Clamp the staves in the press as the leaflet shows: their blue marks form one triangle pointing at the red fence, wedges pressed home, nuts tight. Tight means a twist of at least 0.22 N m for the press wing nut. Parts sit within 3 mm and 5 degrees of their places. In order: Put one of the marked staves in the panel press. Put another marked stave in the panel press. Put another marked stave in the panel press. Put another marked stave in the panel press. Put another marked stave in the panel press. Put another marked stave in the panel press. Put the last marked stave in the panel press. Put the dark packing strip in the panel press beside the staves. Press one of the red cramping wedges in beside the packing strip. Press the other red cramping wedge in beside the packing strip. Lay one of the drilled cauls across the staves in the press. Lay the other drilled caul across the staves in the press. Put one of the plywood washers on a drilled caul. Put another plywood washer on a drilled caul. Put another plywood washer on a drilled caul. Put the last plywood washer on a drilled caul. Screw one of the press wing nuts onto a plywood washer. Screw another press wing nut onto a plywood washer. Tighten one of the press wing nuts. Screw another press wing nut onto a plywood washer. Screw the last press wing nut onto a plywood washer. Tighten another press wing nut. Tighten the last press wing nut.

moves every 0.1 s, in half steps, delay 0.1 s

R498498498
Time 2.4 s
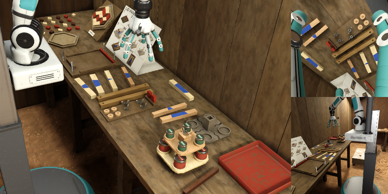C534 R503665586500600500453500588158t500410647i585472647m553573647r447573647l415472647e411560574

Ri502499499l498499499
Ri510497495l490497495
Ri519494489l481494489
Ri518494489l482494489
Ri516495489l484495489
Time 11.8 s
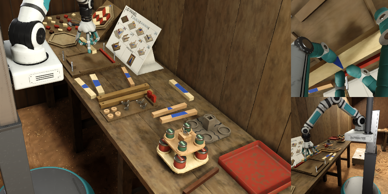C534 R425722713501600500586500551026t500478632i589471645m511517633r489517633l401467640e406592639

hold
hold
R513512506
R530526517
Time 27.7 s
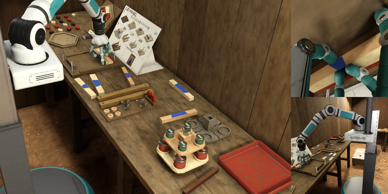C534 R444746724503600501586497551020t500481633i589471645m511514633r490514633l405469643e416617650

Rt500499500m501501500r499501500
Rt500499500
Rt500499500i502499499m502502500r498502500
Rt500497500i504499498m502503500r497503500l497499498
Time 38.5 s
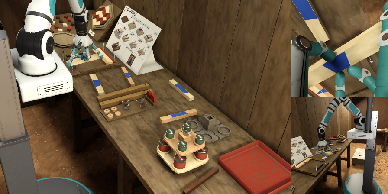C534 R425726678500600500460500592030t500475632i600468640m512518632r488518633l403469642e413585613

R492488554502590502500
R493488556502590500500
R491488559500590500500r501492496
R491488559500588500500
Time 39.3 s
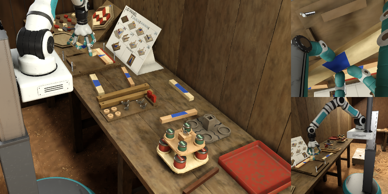C534 R421722703500600500572500569030t500475632i600468640m512518632r488518633l403469642e411595622

R495492538500536500500m500493496
R498494519500518500500
hold
R499496496
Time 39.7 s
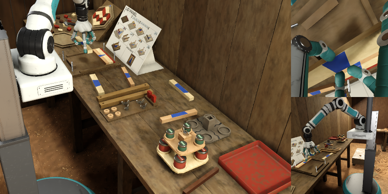C534 R421721711500600500586500551030t500475633i600468640m512518632r488518633l403469642e411601626

hold
R502500498
R513516506502500498500
R529534515503500495500
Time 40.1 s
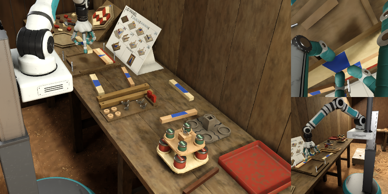C534 R421722711500600500586500551030t500475633i600468640m512518632r488518633l403469642e411601626

R543552524504500491500
R555564530504500489500
R555568530503500493500m500493497r500492496
R548564527
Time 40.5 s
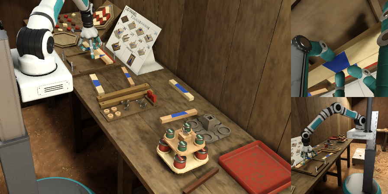C534 R431734717506600502586494551030t500475633i600468640m512518632r488518633l403469642e414611631

R532548516
R516534507
R507522503
R504516499
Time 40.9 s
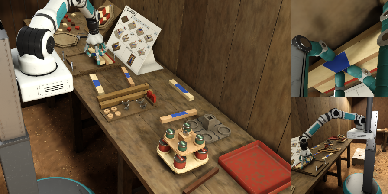C534 R437744720506600503586493551030t500475633i600468640m512518632r488518633l403469642e417624635

R504506499502500500500
hold
hold
hold
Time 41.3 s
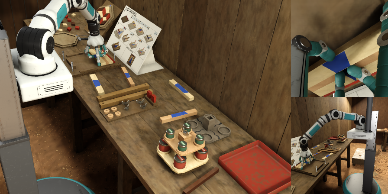C534 R438746721506600503586493551030t500475633i600468640m512518632r488518633l403469642e418626635

Rt500504498m501496498r500496498
Rt500499500m500499500r500499500
Rm500501500r500501500
Rm501501500r499501500
Rt500499500i502499499m502502500r498502500l498499499
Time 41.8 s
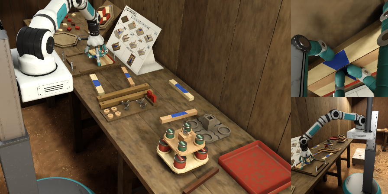C534 R438746721506600503586493551031t500474633i600468640m512518633r488518633l403469642e418626635

Rt500496500i507498495m504505500r496505500l491497494
Rt500497500l489496491
Rt500499500i504499496r497503500
Ri508497493
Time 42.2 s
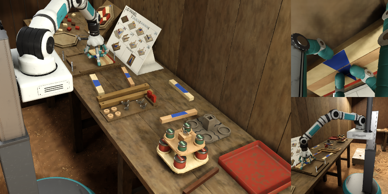C534 R438746721506600503586493551040t500471633i604466637m516523633r484523633l396466637e418626635

hold
Ri508497493
Ri504499496
Ri503499497
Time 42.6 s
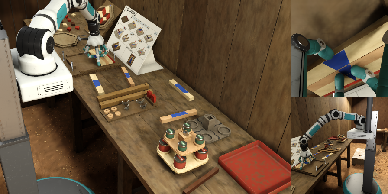C534 R438746721506600503586493551041t500471633i611464631m517523633r483523633l396466637e418626635

hold
hold
R501478494
R506456487
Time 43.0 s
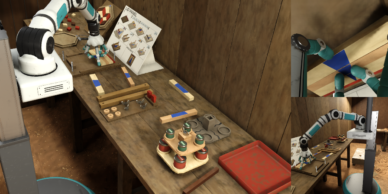C534 R438745720506600503586493551041t500471633i613463629m517523633r483523633l396466637e418625635

R524438465500504500500
R541438439498506502500
R558454419498508502500
R567478407499512504500
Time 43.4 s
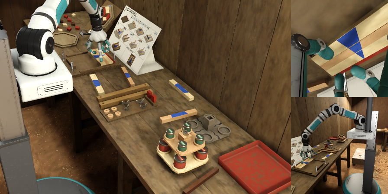C534 R445734712506600503587494548041t500471633i613463629m517523633r483523633l396466637e420613630

R571496403499514504500
R573504404497514505500
R575508406497514505500
R580510411499514504500
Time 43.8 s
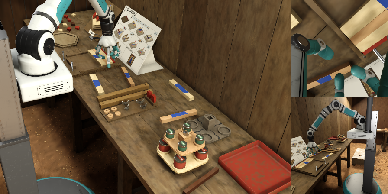C534 R460734691502600501592497540041t500471633i613463629m517523633r483523633l396466637e429602622

R582512421498512502500
R581514435498508502500
R565514457
R548510474
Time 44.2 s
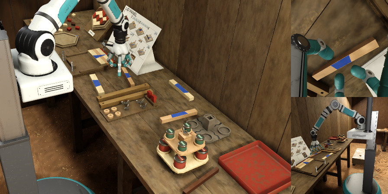C534 R478737676500600501595500532041t500471633i613463629m517523633r483523633l396466637e440600616

R524504487
hold
hold
hold
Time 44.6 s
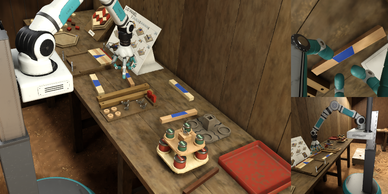C534 R482738674500600500595500533041t500471633i613463629m517523633r483523633l396466637e444602614

hold
R510514500t500502500m499498500r501498500l491497492
R519532504t500502499m499499499r501499499
R524548506t500504498i497501503m498497498r502497498l494498494
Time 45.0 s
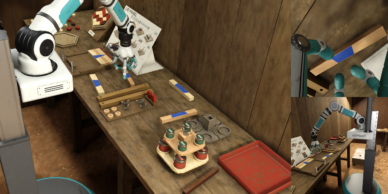C534 R484740675500600500595500533039t500472633i613463629m516522633r484522633l394465635e444603615

R521552504t500500499i500501500m500499500r501500500l495498495
R513544502t500502499i499501501m499498499r501498499l497499497
R504528499t500504499i497501503m498497499r502497499l499500499
R500512498t500506497i494502505m497496497r503495497l503501502
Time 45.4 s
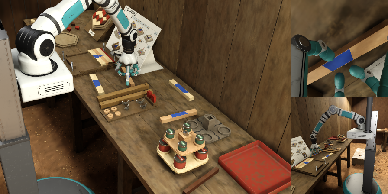C534 R487751676500600500595500533035t500475631i612464630m515521632r485521632l392465633e448612618

Rt500499501i501499499m500501501r500500501l495499496
R500498498r499502502l495499496
Rt500496503l494498495
Rt500500501m500500501r500500501l495498495
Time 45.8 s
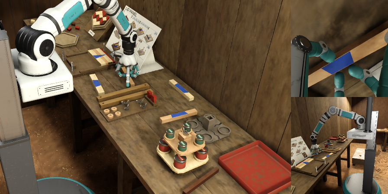C534 R487752676500600500595500533033t500475632i611464630m514520632r486519632l391465633e448614618

Rt500505501i501500499m498497501r503496501
Rr503496500
Rt500505500m497496500r503496500
Rt500505500m497496500r503495500
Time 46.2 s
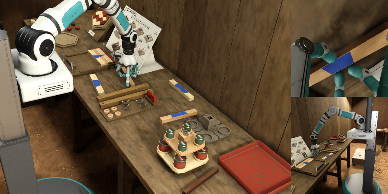C534 R487752676500600500595500533027t500479633i612464630m513518633r488517633l390464632e448614618

Rt500500499m497496500r500499500
Rt500499499m499498500
Rt500503497i499500501m499498498r502497497l498499498
Rt500507496i495501504m498497496r504495496l501500500
Rt500509496i494502505m497495496r504494496l504501503
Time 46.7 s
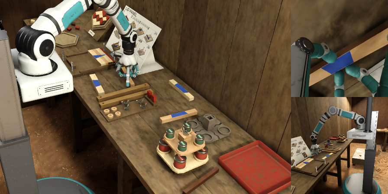C534 R487752676500600500595500533023t500479633i613463629m511516633r489516633l390464632e448614618

R500494498i494502505l506502505
R494478501t500507496i494502505l505502504
R483458505i494502505m498494496r503493495
R458442516500498500500i494502504l501501501
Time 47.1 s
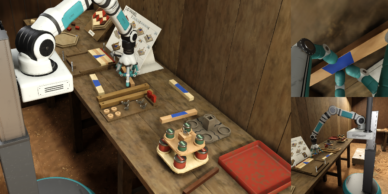C534 R487750676500600500595500533022t500481633i606465635m510516633r490516633l398467639e448613618

R434434529500496500500i494502504
R414438539500494500500i494502504
R405448545500492500500i493502504r502492495l500499500
R399456546500490500500
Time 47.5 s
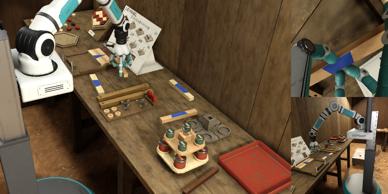C534 R474738682500600501594499535022t500481633i599468640m510516633r490516633l400468640e439603618

R399460548500490500500i495502503l501500500
R397464549500490500500i496502502m499494496
R395466549500488502500
R395468549500488502500i497501501l504502502
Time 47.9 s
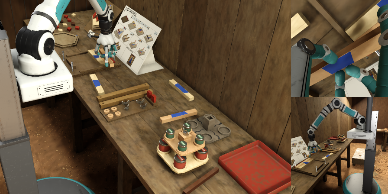C534 R453730693501600500591499542022t500481633i592470644m510516633r490516633l401468641e427599621

R395472549500490502500l505502503
R401474546500492500500l506502503
R410476540500494500500m499493496l505502503
R429478532500496502500
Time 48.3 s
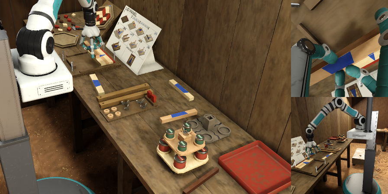C534 R430724704501600500587499549022t500481633i589471645m510516633r490516633l406469643e415599624

R451484522500496502500r501491495l504501502
R475492509
hold
hold
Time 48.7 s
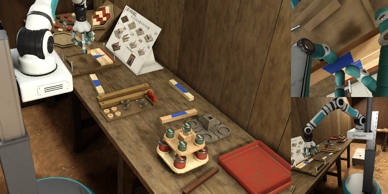C534 R419721710500600500586500551022t500481633i589471645m510516632r489516633l410471645e410600626

hold
R511514504502500500500
R523536512502500498500
R536558519503500495500
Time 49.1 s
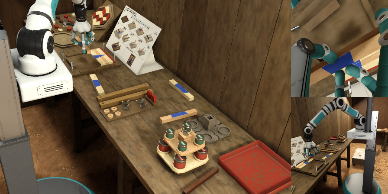C534 R420722710500600500586500551022t500481633i589471645m510516632r489515633l411471645e410601626

R543568522503498495500
R543570520
R534564518502500498500m500494496r500491495
R520546510
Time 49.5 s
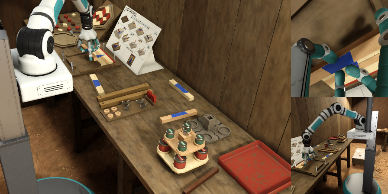C534 R428737715502600501585497552022t500481633i589471645m510516632r489515633l411471645e414614632

R509530502
R504518501
R504514501
Rm501494497
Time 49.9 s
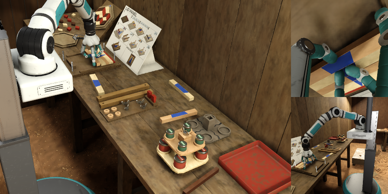C534 R432745717503600502586496552022t500480633i589471645m510516632r489515633l411471645e416622634

R502500498
hold
hold
Rt500504498m501497499r500496498
Rt500501500m499500500r501500500
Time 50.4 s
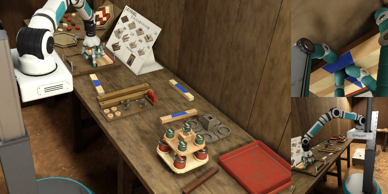C534 R432746717503600502586496552022t500480633i589471645m510515632r489515633l411471645e416623635

Rt500499500m500501500r500501500
Rm500501500r499501500
Rt500499500m501501500
Rt500497500i509497495m503503500r497504500l491497495
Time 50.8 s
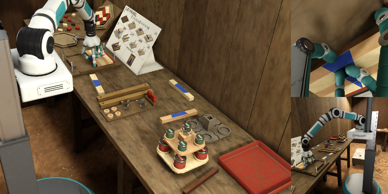C534 R432746717503600502586496552023t500479633i589471645m510516632r489516633l411471645e416623635

Rt500497499i513496492m503503500l487496492
Ri513496492l482494488
Ri512496492l486496490
Ri509497494l489497492
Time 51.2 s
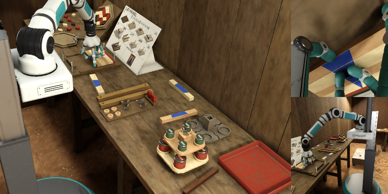C534 R432746717503600502586496552030t500477633i600468639m513519632r487519633l399467638e416623635

Ri507497494l494498495
Ri506498495l496499497
hold
Rl498499498
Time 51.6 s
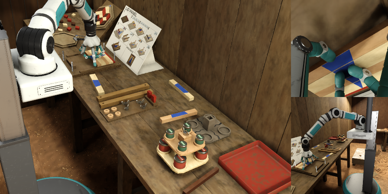C534 R432746717503600502586496552031t500476632i610464632m513519632r486520633l389464631e416623635

hold
R499490486t500496500m503503500r498503499
R502478467t500493500m505506500r496505499
R508468435500502500500t500493500r496505500
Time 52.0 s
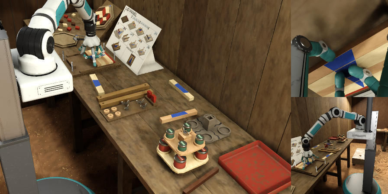C534 R432745715503600502586496552035t500474632i613464629m515520632r485521632l387463629e416622634

R513472402500506502500
R517478377500510502500
R517484366498512502500r499501500
R516488362496512503500
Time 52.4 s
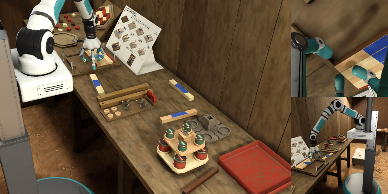C534 R435740694502600502588497547046t500469632i613464629m518525632r482525633l387463629e418604627

R518492362496512503500
R516494364498510502500
R515496369498510502500
R513496387498508500500
